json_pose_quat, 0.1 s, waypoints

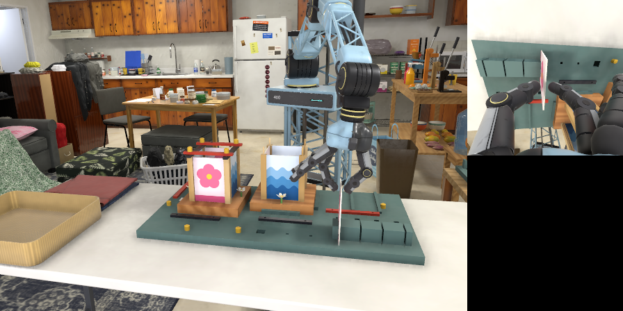R 728 544 174, 5 -9 -99, 47 -88 10, 14, tips 0 -21 175, 30 123 158, 0 16 177, -30 124 158. Base. Camera 1642 988 542, -71 -64 -27, -66 75 -3
{"arm": {"position": [0.728, 0.544, 0.174], "rotation": [0.051, 0.969, 0.241, 0.011], "gripper": 0.014, "thumb": [0.000, -0.021, 0.175], "index": [0.030, 0.123, 0.158], "middle": [0.000, 0.016, 0.177], "ring": [-0.030, 0.124, 0.158]}, "base": [0.000, 0.000, 0.000]}

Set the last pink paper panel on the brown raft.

{"arm": {"position": [0.728, 0.544, 0.172], "rotation": [0.050, 0.969, 0.241, 0.012], "gripper": 0.010, "thumb": [0.000, -0.022, 0.176], "index": [0.030, 0.125, 0.156], "middle": [0.000, 0.017, 0.178], "ring": [-0.030, 0.125, 0.157]}}
